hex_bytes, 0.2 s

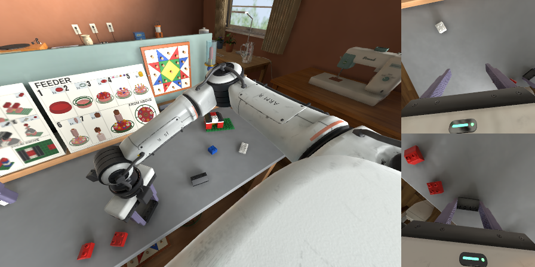R -174 498 158, 0 100 0, 33 0 94, 63. L -520 349 109, 0 100 0, 86 0 51, 106. Base. Head -37 44. Camera 513, 0 69 72, 100 0 0

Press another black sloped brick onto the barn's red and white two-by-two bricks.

8007FF7ED800800800D208008008008008008002C8800800800800800
